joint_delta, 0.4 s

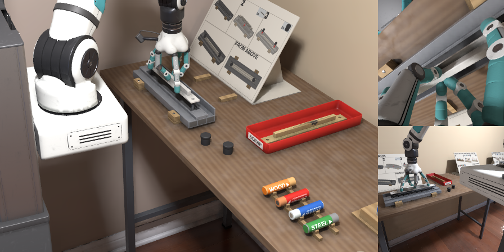R joints -41 36 104 0 40 36, 459 354 946, 0 0 -100, 99 10 0, 8, tips 0 -11 146, 88 -28 145, 7 11 145, -7 11 146, -89 -29 145. Torso joints 755. Camera -212 -1262 1812, 35 78 -51, 92 -40 2

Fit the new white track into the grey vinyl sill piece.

R500505498501498499498t500524482i500500500m490479485r510480485l500500500
